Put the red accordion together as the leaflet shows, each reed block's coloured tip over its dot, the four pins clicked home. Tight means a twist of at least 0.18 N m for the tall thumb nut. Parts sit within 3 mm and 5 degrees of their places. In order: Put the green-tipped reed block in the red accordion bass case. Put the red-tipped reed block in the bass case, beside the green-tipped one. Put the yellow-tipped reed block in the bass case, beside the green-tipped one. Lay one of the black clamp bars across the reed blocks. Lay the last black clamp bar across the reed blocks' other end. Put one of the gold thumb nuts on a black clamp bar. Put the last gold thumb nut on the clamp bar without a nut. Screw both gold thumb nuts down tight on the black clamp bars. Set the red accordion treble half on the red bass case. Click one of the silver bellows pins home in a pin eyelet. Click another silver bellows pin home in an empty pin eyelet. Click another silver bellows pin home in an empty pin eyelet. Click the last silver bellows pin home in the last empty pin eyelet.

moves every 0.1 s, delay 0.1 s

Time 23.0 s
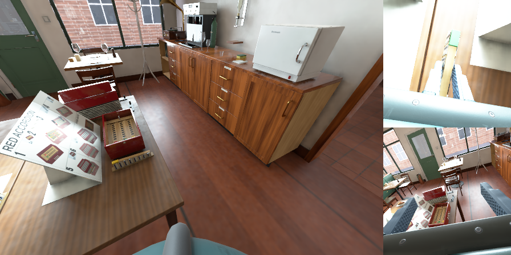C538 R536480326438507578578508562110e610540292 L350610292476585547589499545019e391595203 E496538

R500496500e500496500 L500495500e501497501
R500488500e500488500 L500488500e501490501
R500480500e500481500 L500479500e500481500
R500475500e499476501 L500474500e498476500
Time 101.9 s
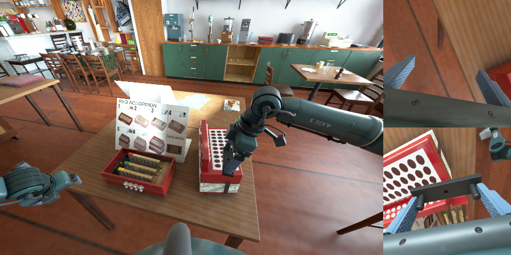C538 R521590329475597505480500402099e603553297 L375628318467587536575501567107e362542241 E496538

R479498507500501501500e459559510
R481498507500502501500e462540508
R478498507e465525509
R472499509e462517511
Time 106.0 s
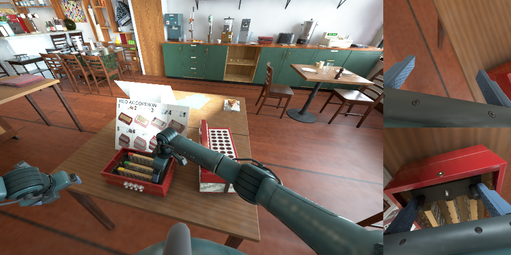C538 R460637347474596506477500403099e536584300 L375628318467587536575501567107e362542241 E496538

hold
hold
R500501500500500499510
R500501500500500499509
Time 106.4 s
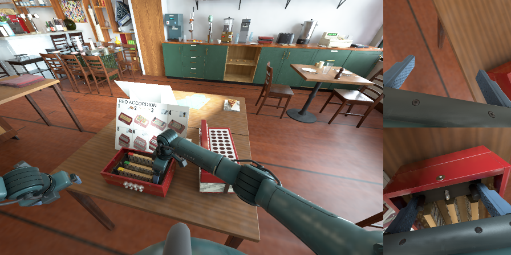C538 R460638347474596506477500403100e535584300 L375628318467587536575501567107e362542241 E496538

R500500500
hold
hold
hold
R500489500 L500491500
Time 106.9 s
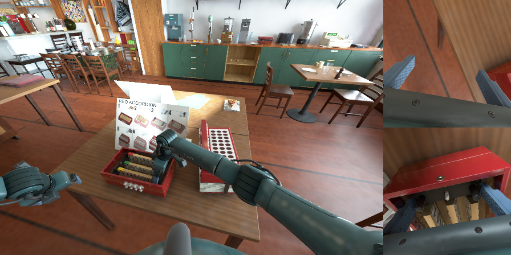C538 R460638347475597506477500403108e535583300 L375628318467587536575501567107e362542241 E496538

R500476501500500501500 L500482500
R499465501 L500474500
R500463500 L500472500
R499464500 L500475500
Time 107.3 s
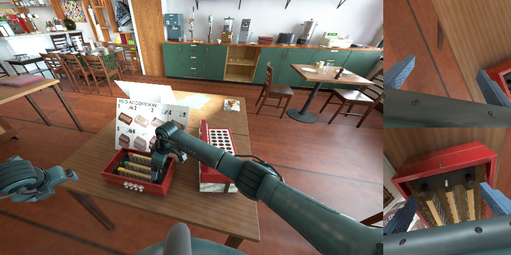C538 R460626347474596506477500403108e537580303 L375618318467587536575501567107e362541236 E496538

R500466500 L500481500
R500462500 L500490500
R500459501 L500496500
R499463500
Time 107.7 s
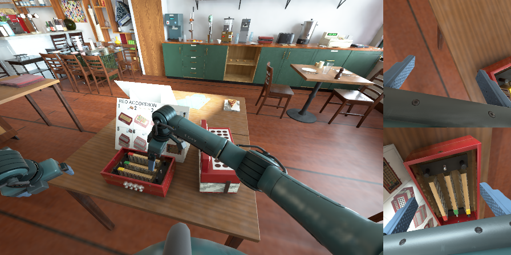C538 R460609347474596506477500403108e537574306 L375613318467587536575501567107e361541234 E496538

R499472500
R500485500
hold
R500500500
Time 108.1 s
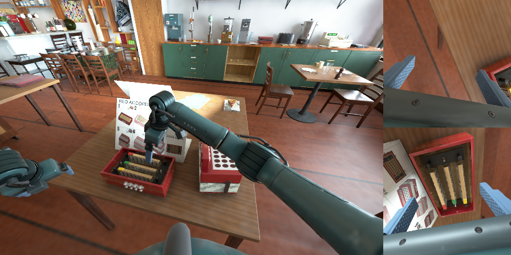C538 R460602347474596506477500403108e537571308 L375613318467587536575501567107e361541234 E496538

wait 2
B503503501
B507508504
B512514507
B517520510
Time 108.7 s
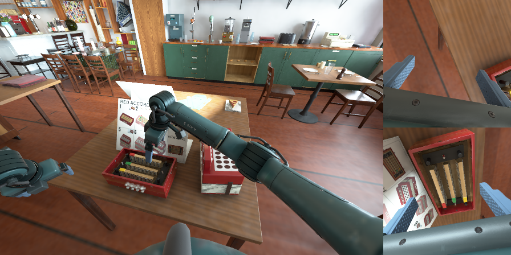C538 R460602347474596506478500403108e537571308 L375613318467587536575501567107e361541234 E496538

B521525513
B525529515
B528532516
B530535517
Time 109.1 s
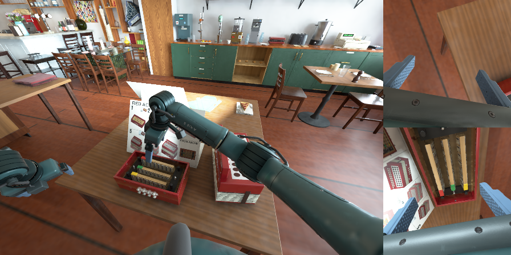C538 R460602347474596506478500403108e537571308 L375613318467587536575501567107e361541234 E496538

B531537518
B531538519
B531537519
B530535518
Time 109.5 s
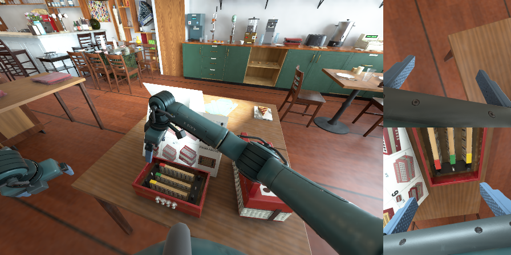C538 R460602347474596506478500403108e537571308 L375613318467587536575501567107e362541234 E496538

B528533517
B525529515
B522525513
B518521510
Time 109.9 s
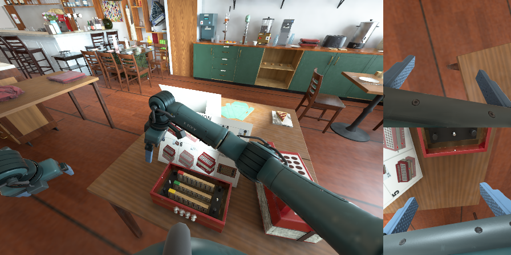C538 R460602347474596506477500403108e537571308 L375613318467587536575501567107e362541234 E496538

B513516508
B508510505
hold
hold
